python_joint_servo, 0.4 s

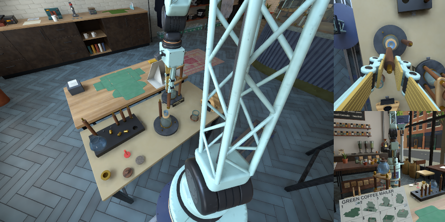R joints 25 14 128 3 38 -102, 510 -213 1120, 2 2 -100, 97 -26 1, 23. Torso joints 154. Base. Camera 41 163 1581, 53 -40 -75, -60 -80 0
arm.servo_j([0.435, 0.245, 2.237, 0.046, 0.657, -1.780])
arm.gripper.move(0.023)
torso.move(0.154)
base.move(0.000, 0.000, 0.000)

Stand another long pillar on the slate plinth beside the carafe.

arm.servo_j([0.514, 0.358, 2.308, -0.001, 0.475, -1.821])
arm.gripper.move(0.000)
